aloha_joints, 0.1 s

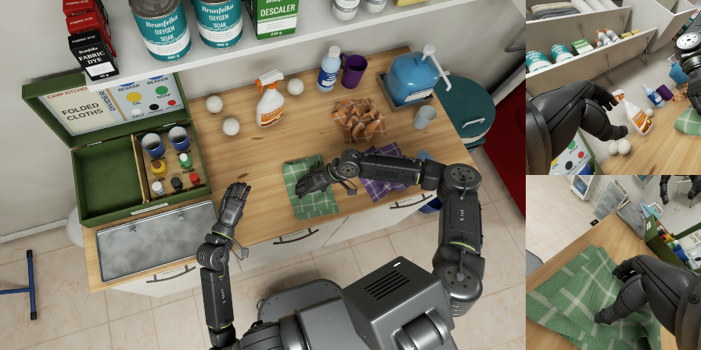R joints 68 43 -92 99 96 -45 -41, 464 -77 916, 0 1 -100, 6 100 1, 71, tips 11 -2 104, 18 81 105, 4 82 105, -10 81 102, -23 82 89. L joints -8 21 5 129 -107 38 140, 473 150 1071, 64 -51 -58, -45 35 -82, 38, tips 13 -14 104, 18 -65 105, 3 -65 105, -11 -65 102, -24 -66 92. Torso joints 801. Base. Camera 141 207 2077, 35 -12 -93, -29 -96 1
[-0.144, 0.365, 0.079, 2.251, -1.870, 0.658, 2.435, 0.47, 0.013, -0.014, 0.104, 0.018, -0.065, 0.105, 0.003, -0.065, 0.105, -0.011, -0.065, 0.102, -0.024, -0.066, 0.092, 1.193, 0.755, -1.603, 1.722, 1.677, -0.780, -0.721, 0.88, 0.011, -0.002, 0.104, 0.018, 0.081, 0.105, 0.004, 0.082, 0.105, -0.010, 0.081, 0.102, -0.023, 0.082, 0.089, 0.801, 0.000, 0.000, 0.000]

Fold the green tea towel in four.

[-0.143, 0.365, 0.079, 2.251, -1.871, 0.658, 2.436, 0.48, 0.013, -0.014, 0.104, 0.017, -0.066, 0.105, 0.003, -0.065, 0.105, -0.011, -0.064, 0.102, -0.023, -0.066, 0.092, 1.186, 0.773, -1.611, 1.760, 1.654, -0.770, -0.702, 0.88, 0.014, -0.002, 0.104, 0.018, 0.081, 0.105, 0.004, 0.081, 0.105, -0.010, 0.081, 0.102, -0.023, 0.081, 0.090, 0.801, 0.000, 0.000, 0.000]
